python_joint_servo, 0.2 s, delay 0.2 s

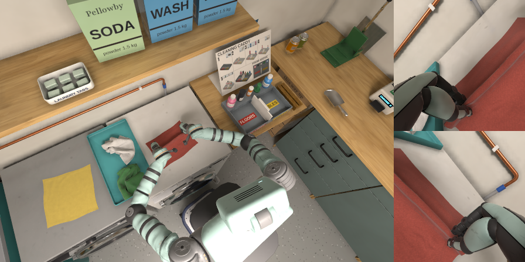R joints 43 27 -40 90 44 -89 74, 558 -119 32, 2 0 -100, 100 2 2, 0, tips 12 29 105, 19 38 104, 3 38 105. L joints 56 30 -59 88 50 -88 94, 554 75 33, 2 0 -100, -100 -2 -2, 0, tips 13 -28 106, 19 -39 104, 4 -39 105. Torso joints 303. Base. Camera 143 163 1234, 28 -27 -92, -60 -80 4
right.servo_j([0.742, 0.472, -0.692, 1.571, 0.762, -1.551, 1.297])
right.gripper.move(0.000)
right.move_thumb(0.012, 0.029, 0.105)
right.move_index(0.019, 0.038, 0.104)
right.move_middle(0.003, 0.038, 0.105)
left.servo_j([0.970, 0.525, -1.037, 1.536, 0.866, -1.531, 1.636])
left.gripper.move(0.000)
left.move_thumb(0.013, -0.028, 0.106)
left.move_index(0.019, -0.039, 0.104)
left.move_middle(0.004, -0.039, 0.105)
torso.move(0.303)
base.move(0.000, 0.000, 0.000)

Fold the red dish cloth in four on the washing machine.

right.servo_j([0.792, 0.469, -0.656, 1.571, 0.826, -1.619, 1.293])
right.move_thumb(0.013, 0.042, 0.101)
right.move_index(0.016, 0.032, 0.102)
right.move_middle(0.004, 0.034, 0.103)
left.servo_j([1.016, 0.533, -1.000, 1.537, 0.936, -1.579, 1.617])
left.move_thumb(0.014, -0.042, 0.101)
left.move_index(0.017, -0.033, 0.101)
left.move_middle(0.004, -0.034, 0.103)
